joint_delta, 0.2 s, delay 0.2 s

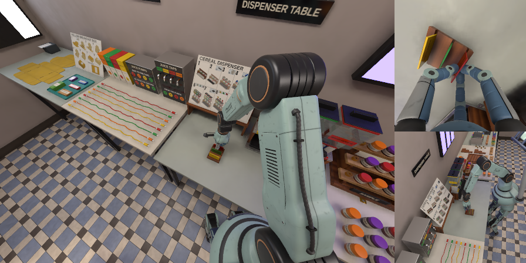R joints -5 37 111 -1 24 37, 440 41 13, 0 0 -100, 86 -52 -1, 4, tips 0 -12 147, 6 4 147, -9 5 147. Torso joints 280. Base. Camera 45 205 721, 58 -4 -81, -7 -100 0

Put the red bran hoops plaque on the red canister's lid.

R501483505495512506540t500534476i465479462m539477462 B500500500
